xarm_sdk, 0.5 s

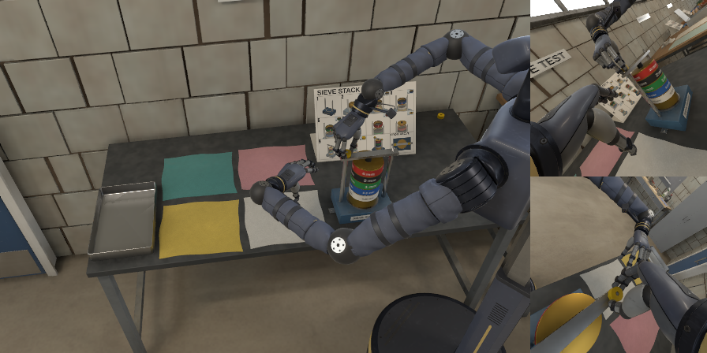R 504 53 288, 0 0 -100, 17 99 0, 22, tips 15 26 124, 24 62 125, 6 63 126, -10 43 56, -22 42 51. L 552 205 223, 2 -57 -82, -3 82 -58, 96, tips 15 12 123, 21 -106 124, 4 -106 125, -13 -107 122, -28 -104 102. Base. Camera -143 1088 1324, 51 -51 -69, -73 -69 -3
right.set_servo_cartesian([503.8, 53.2, 288.4, 179.8, -0.1, 170.1])
right.set_gripper_position(192)
right.move_thumb(14.9, 26.1, 124.3)
right.move_index(23.8, 62.5, 125.0)
right.move_middle(6.5, 62.9, 126.0)
right.move_ring(-10.2, 42.9, 55.7)
right.move_little(-21.9, 41.6, 51.3)
left.set_servo_cartesian([552.0, 205.5, 223.3, -144.9, 0.1, -178.0])
left.set_gripper_position(850)
left.move_thumb(15.1, 12.0, 123.1)
left.move_index(21.1, -105.7, 124.2)
left.move_middle(4.0, -106.2, 125.3)
left.move_ring(-12.5, -106.9, 121.6)
left.move_little(-28.1, -104.4, 102.2)
base.move(0.0, 0.0, 0.0)

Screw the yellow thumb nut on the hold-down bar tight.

right.set_servo_cartesian([504.0, 52.2, 286.3, 180.1, -0.1, 140.8])
right.set_gripper_position(56)
right.move_thumb(16.5, 43.1, 119.8)
right.move_index(22.8, 56.2, 123.2)
right.move_middle(5.5, 52.1, 121.1)
right.move_ring(-10.3, 42.9, 55.5)
right.move_little(-21.5, 41.5, 51.3)
left.set_servo_cartesian([552.6, 205.6, 222.8, -144.9, 0.0, -178.0])
left.move_index(21.1, -105.6, 124.2)
